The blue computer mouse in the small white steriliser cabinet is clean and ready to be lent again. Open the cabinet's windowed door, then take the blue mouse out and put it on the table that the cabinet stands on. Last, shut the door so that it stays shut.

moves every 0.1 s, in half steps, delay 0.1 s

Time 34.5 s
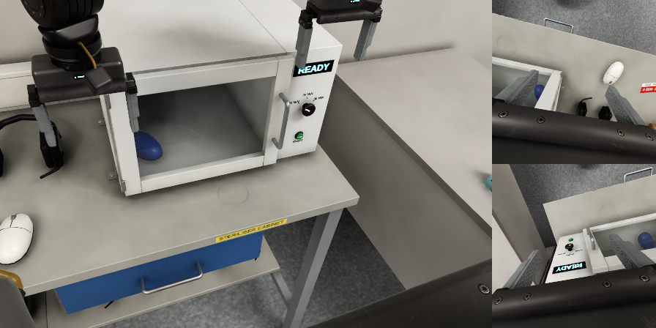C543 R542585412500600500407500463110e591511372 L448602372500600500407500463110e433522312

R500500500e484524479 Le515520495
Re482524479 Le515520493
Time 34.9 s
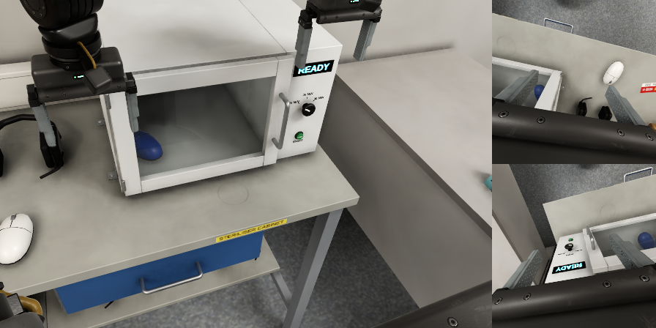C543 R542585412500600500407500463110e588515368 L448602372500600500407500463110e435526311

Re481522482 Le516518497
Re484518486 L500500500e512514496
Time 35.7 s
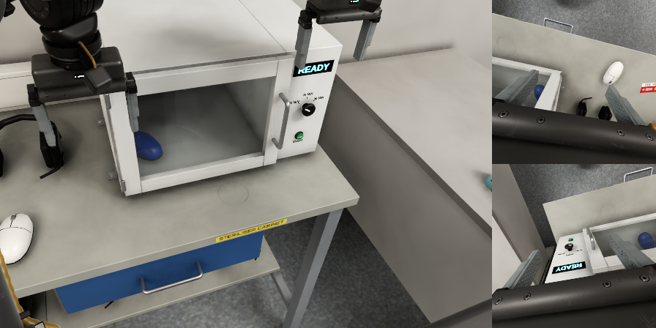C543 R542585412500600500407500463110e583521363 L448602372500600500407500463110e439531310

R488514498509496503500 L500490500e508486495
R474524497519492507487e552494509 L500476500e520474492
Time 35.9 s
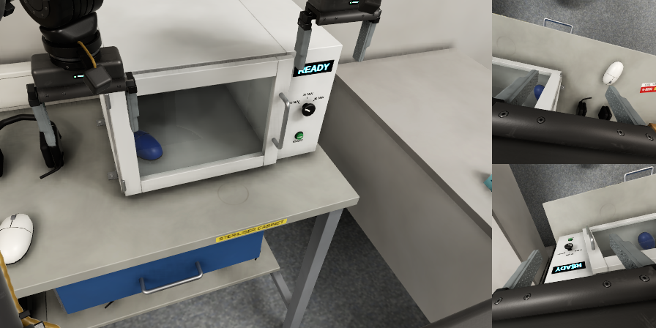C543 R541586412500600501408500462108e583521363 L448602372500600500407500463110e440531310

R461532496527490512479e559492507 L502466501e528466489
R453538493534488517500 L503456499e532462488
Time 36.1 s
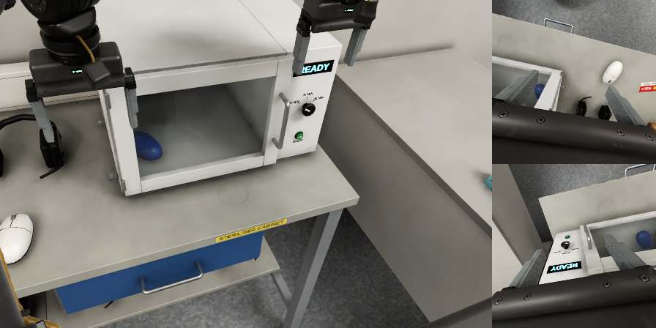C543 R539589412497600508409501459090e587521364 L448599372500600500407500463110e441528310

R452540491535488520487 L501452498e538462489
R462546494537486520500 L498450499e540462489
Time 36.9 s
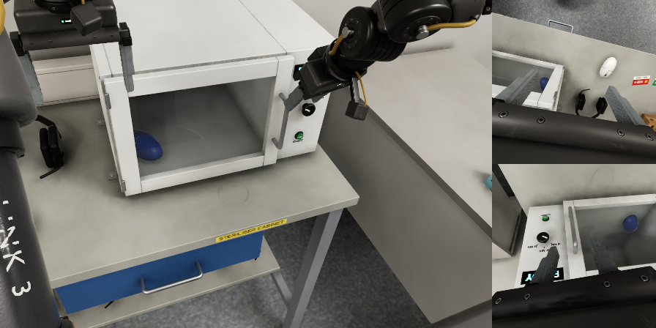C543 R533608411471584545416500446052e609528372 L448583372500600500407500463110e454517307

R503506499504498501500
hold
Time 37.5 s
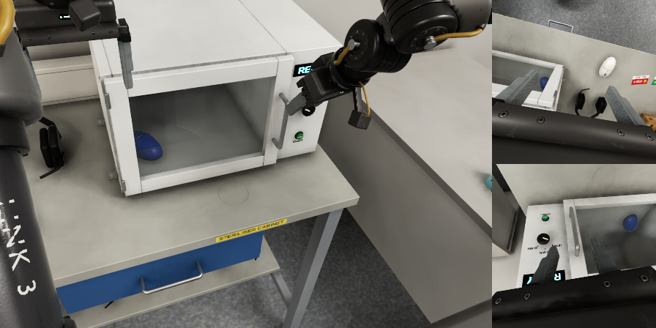C543 R534609411469583547417500445052e612530374 L448582372500600500407500463110e456516307

R488526515
R483536522
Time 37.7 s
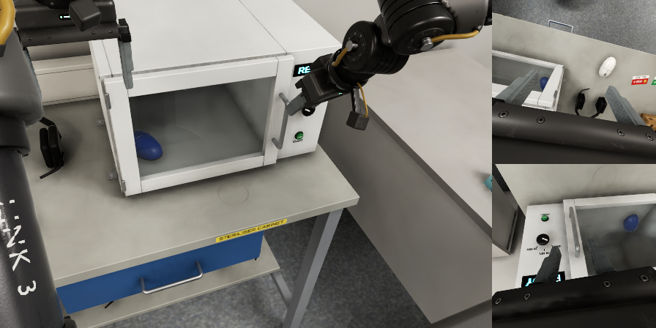C543 R533611412469583547417500445038e612531374 L448582372500600500407500463110e456516307

R481546527e483550530
R480550531
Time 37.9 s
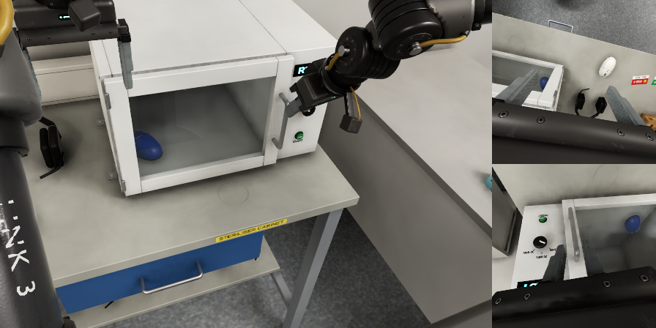C543 R531614414469583547417500445028e610533376 L448582372500600500407500463110e456516307

R481552529
R482546525
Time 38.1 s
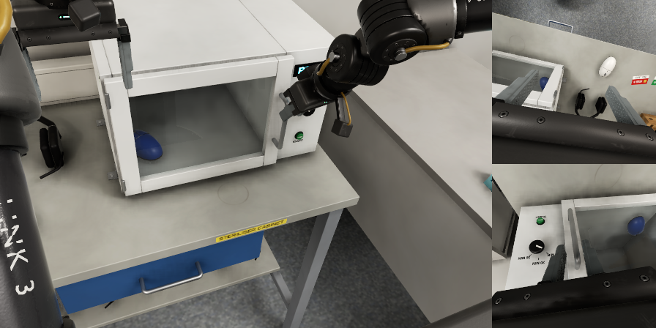C543 R530618417469583547417500445028e608539379 L448582372500600500407500463110e455516307

R487534519500498500500
R491520512
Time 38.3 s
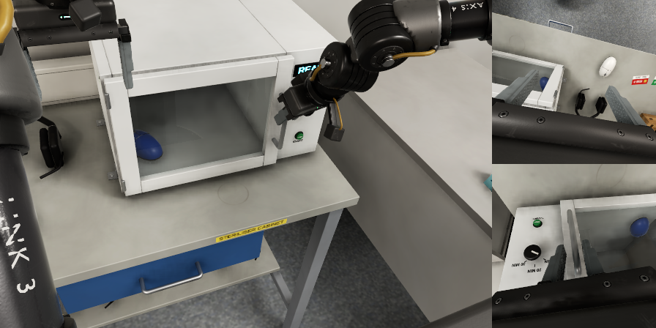C543 R528624420469583547417500445028e606542381 L448582372500600500407500463110e455516307

R495508507
hold
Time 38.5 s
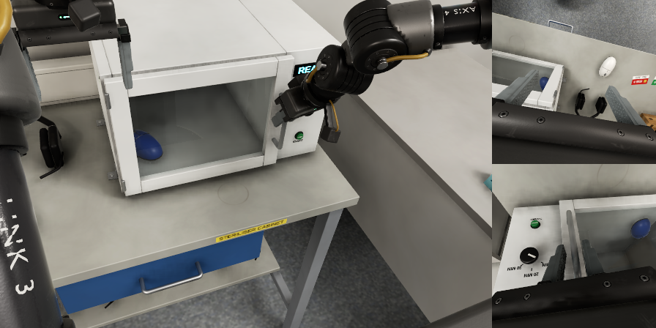C543 R527625421469583546417500444028e605544382 L448582372500600500407500463110e455516307

hold
R501500498500500500472
hold
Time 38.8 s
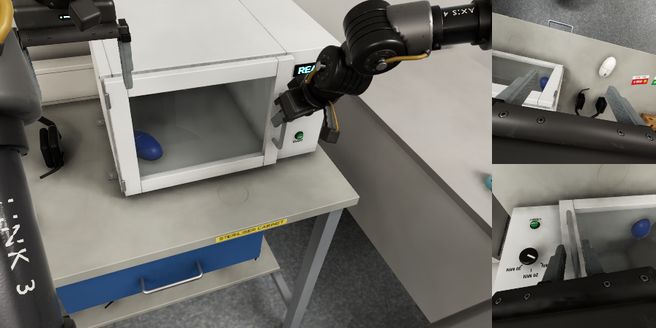C543 R527626421469583546417500444028e605545382 L448582372500600500407500463110e455516307

hold
hold
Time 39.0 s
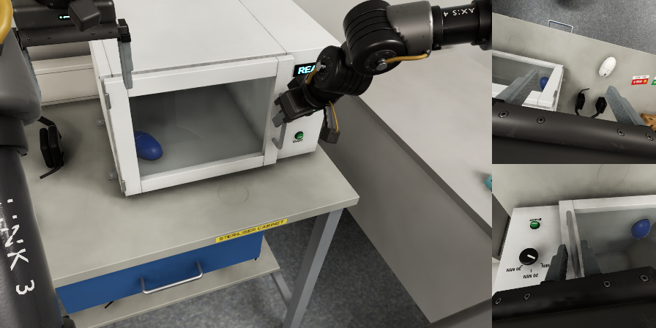C543 R527626421469583546417500444015e605545382 L448582372500600500407500463110e455516307

hold
hold
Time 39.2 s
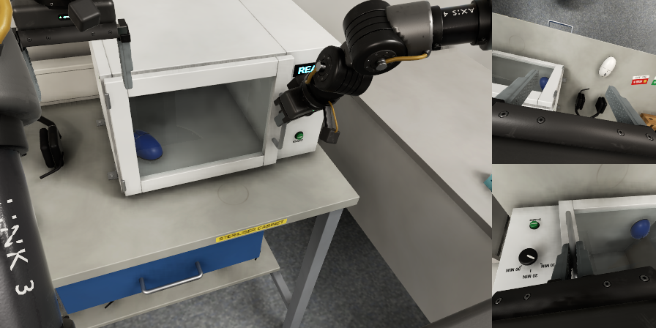C543 R526626421469583546417500444010e605545382 L448582372500600500407500463110e455516307

hold
R503500493500498500500
R506500479500492500500
R510500457500484500500
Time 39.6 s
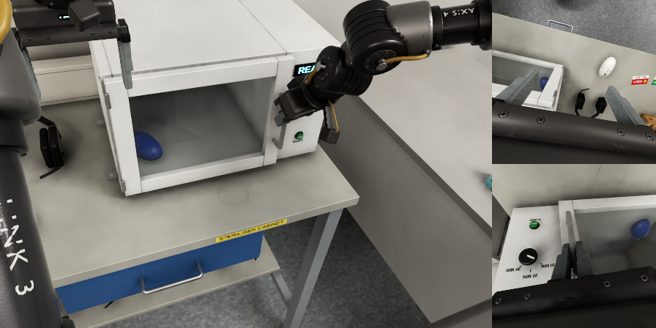C543 R527626420469583546417500444010e605545382 L448582372500600500407500463110e455516307

R514500435500476500500e536490494
R512500415500468500500e539488493
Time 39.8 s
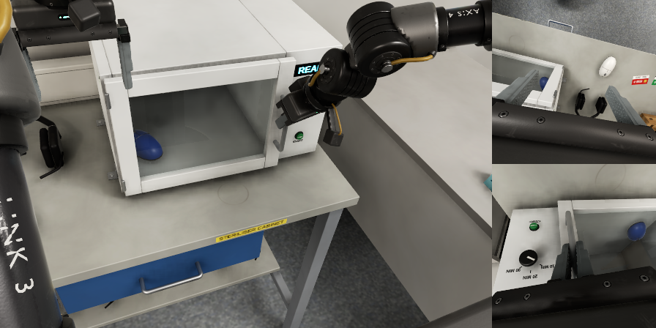C543 R527626418466583545420500441010e608545382 L448582372500600500407500463110e455516307

R511500408500464500500e539490493
R505500412501466498500
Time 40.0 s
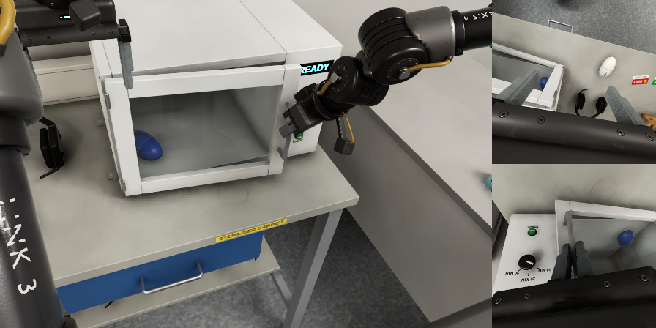C543 R529626410462582542426500433010e611543381 L448582372500600500407500463110e456516307

R502500420499470497500
R499500440499476497500
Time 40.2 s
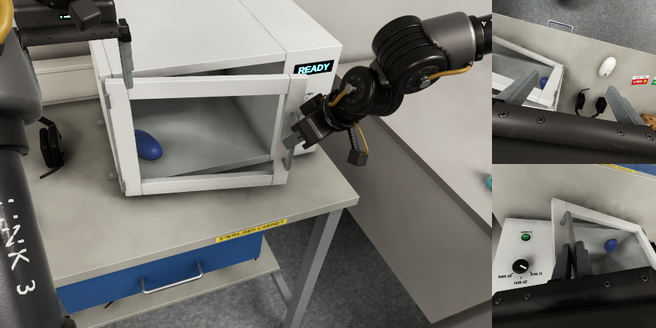C543 R530626401457582538434500425010e615543381 L448582372500600500407500463110e455516307

R498500459499484497500
R499500480501492498500
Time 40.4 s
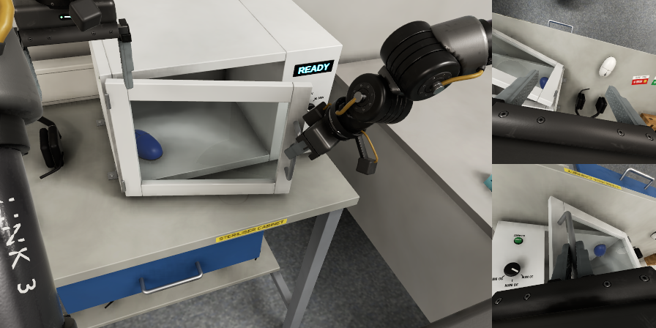C543 R530626395454582534440499420009e617543380 L448582372500600500407500463110e455516307

R499500491501496498500
hold
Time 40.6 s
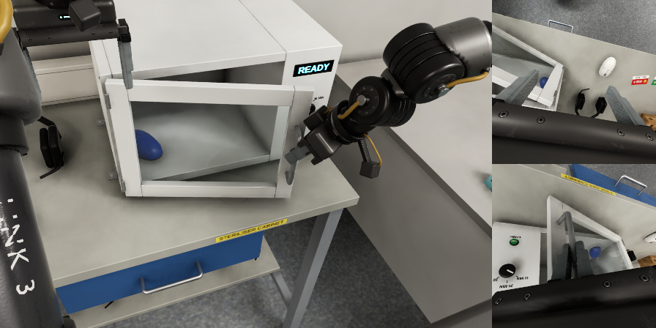C543 R530626392454583532442499419010e617543380 L448582372500600500407500463110e455516307

R498500499
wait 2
R498500499501498498514
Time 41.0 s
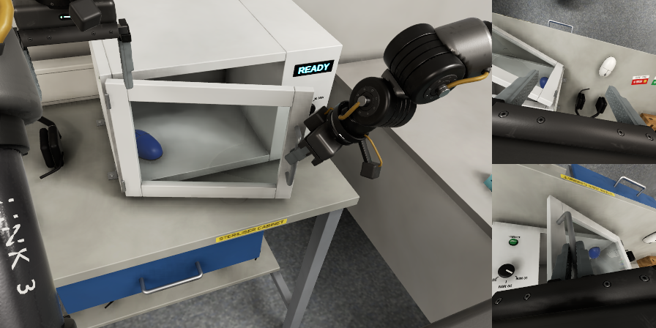C543 R530626392454583532442499418010e617543380 L448582372500600500407500463110e455516307

hold
hold
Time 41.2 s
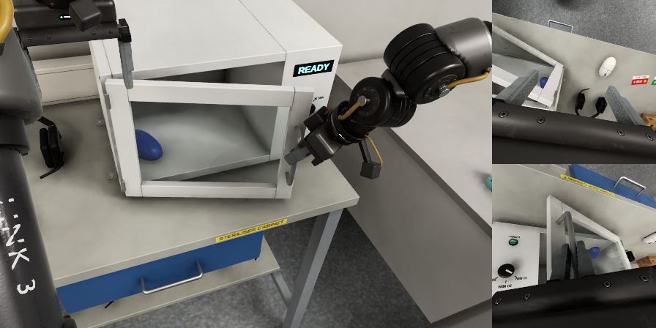C543 R529626392454583532443500418020e617543380 L448582372500600500407500463110e455516307

hold
R503498499
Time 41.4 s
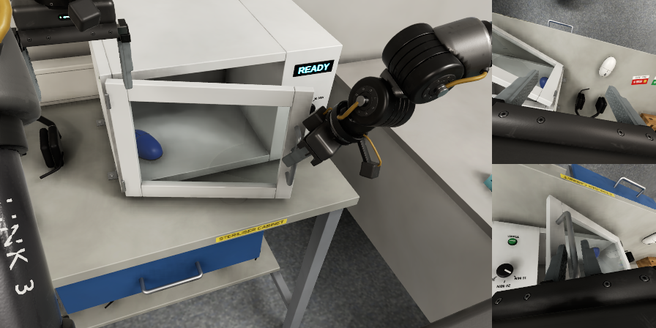C543 R529626392454583532443500418024e617543380 L448582372500600500407500463110e455516307

R511496493
R524490488
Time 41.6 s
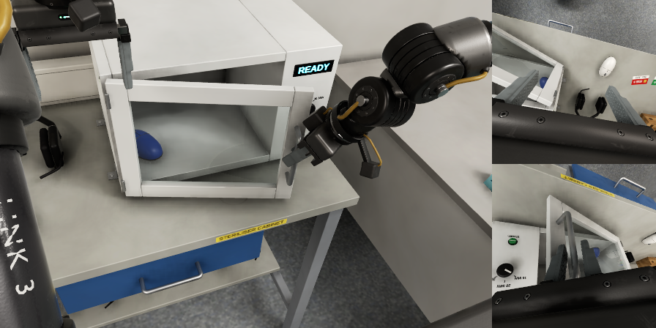C543 R529626392454583532443500418024e617542380 L448582372500600500407500463110e455516307

R544478486499496497500
R559468496497490497489
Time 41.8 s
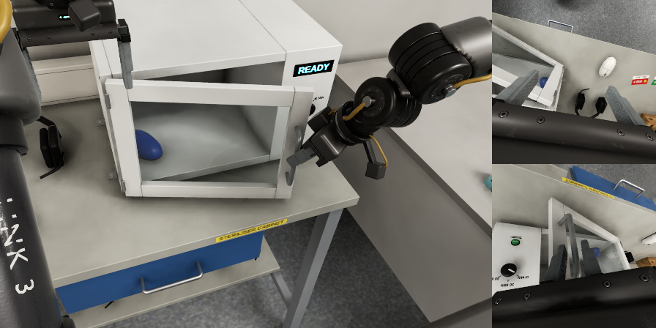C543 R531625391454583532443500418024e618542380 L448582372500600500407500463110e455516307

R553462535495480492500e572492480
R535462577492472486485e546494485
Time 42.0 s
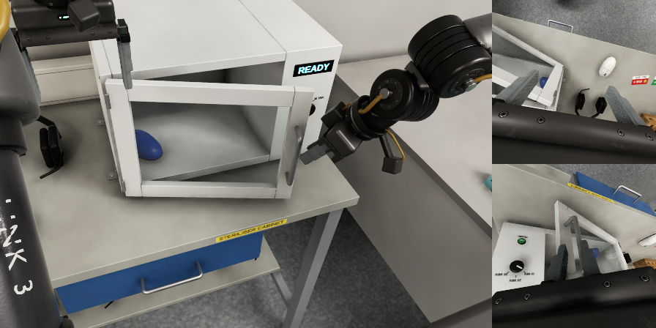C543 R536622390454584530445500416022e625541378 L448582372500600500407500463110e455516307

R515460604493464485500e508494495
R498456602493462485495e477490500
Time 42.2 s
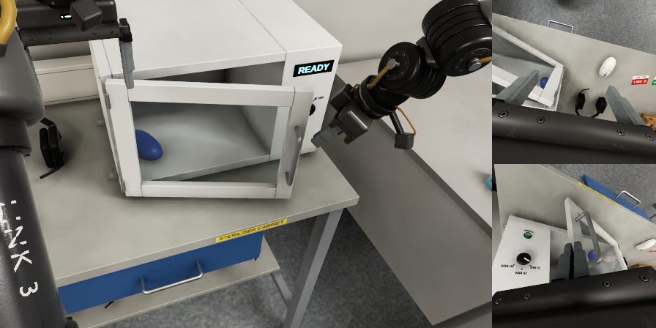C543 R541617399456587522455500410003e630540376 L448582371500600500407500463110e455516307

R470448574495460490500e444480502
R442442542498458493500e421472500
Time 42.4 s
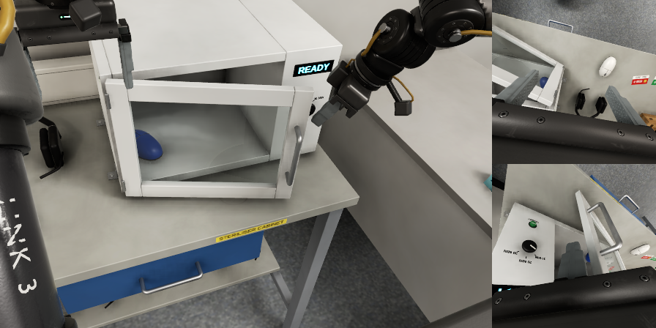C543 R540613409457589515467500405000e629540377 L448582372500600500407500463110e455516307

R416440503501460498500e411468499
R403446474502466501500e415470494
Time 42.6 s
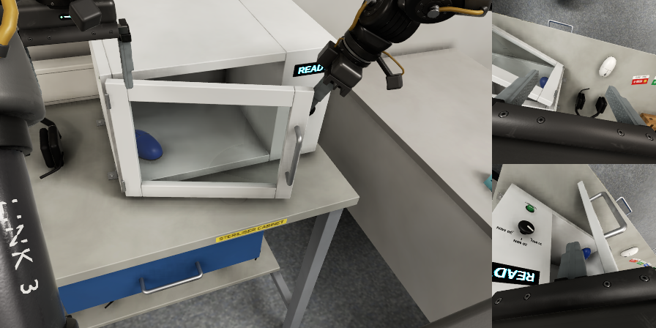C543 R534608412457590508481499402000e622537377 L448582372500600500407500463110e456517307

R410460443
R425478421
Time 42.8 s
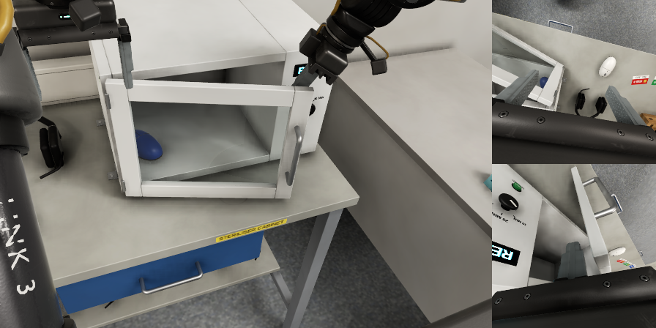C543 R525603409456590503492500400000e614534376 L448582372500600500407500463110e456516307

R437490411500504500500
R439496411500508500500
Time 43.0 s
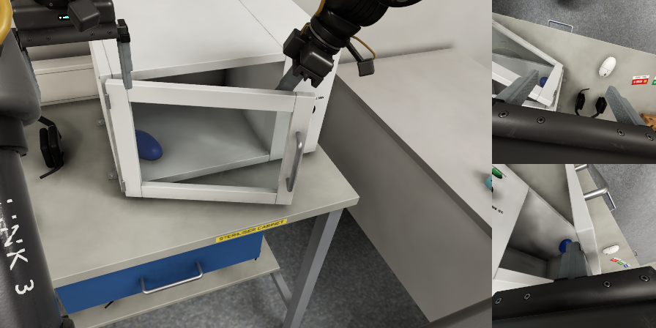C543 R518601401456590503492500400000e609532375 L448582372500600500407500463110e456516307

R431500417500510500500e447486489
R423502425499512502500e435486484
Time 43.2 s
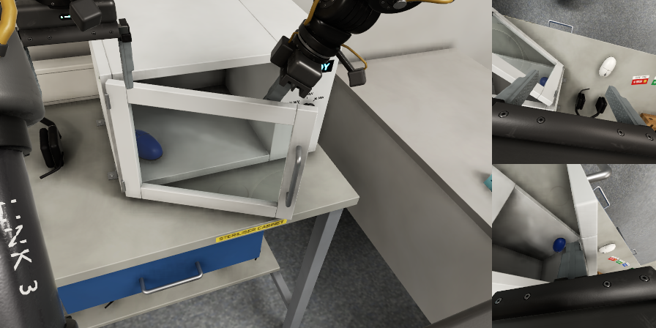C543 R512601392456590505489500401000e605531374 L448582372500600500407500463110e456516307

R417500435499512502500
R418498446500512500500
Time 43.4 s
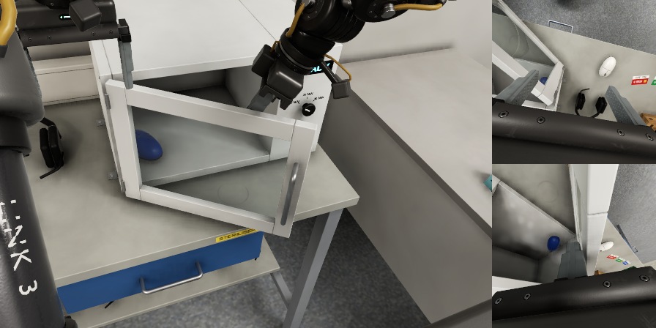C543 R507601387456590506486500401000e599529373 L448582372500600500407500463110e456516307

R416500456500512500500
R416500462500512500500
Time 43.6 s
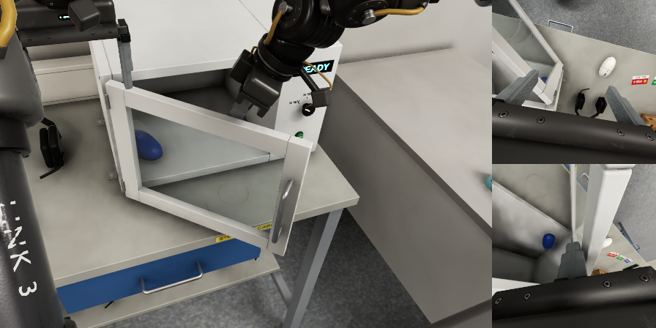C543 R497601381457590508481500402000e591529371 L448582372500600500407500463110e456517307

R418502467500512500500
R426498470500512500500e425496468
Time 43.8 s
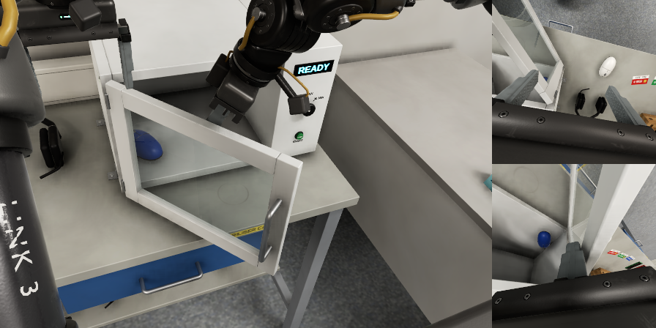C543 R489601377457590510477500403000e583529369 L448582372500600500407500463110e456517307

R435500467502514501500e433494467
R447498465501514503500e444496468
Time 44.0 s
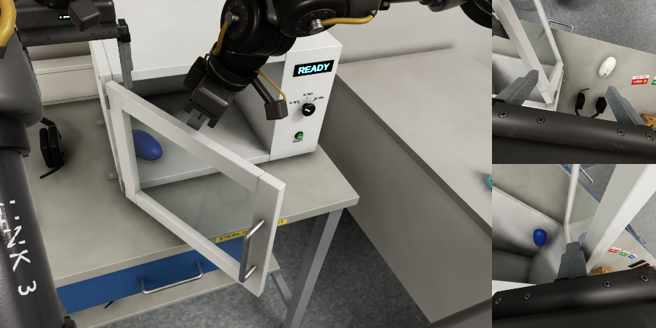C543 R482601374458590511473500404000e575529366 L448582372500600500407500463110e456517307

R462500471501510503500
R477500483500506500500
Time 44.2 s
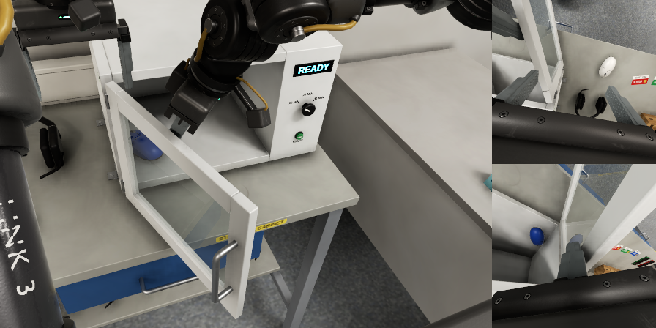C543 R477601371458590514469500405000e569528363 L448582372500600500407500463110e456516307

R490500492
hold
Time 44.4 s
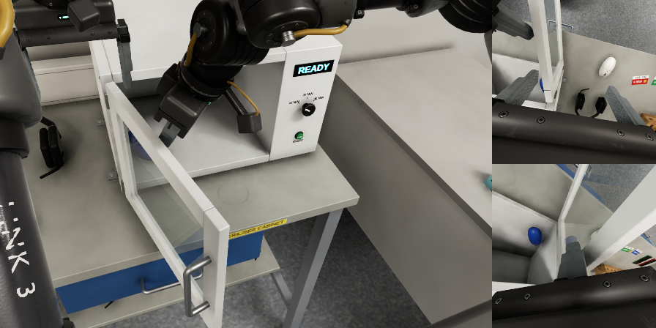C543 R475601370458590515468500405000e566529361 L448582371500600500407500463110e456517307

hold
hold
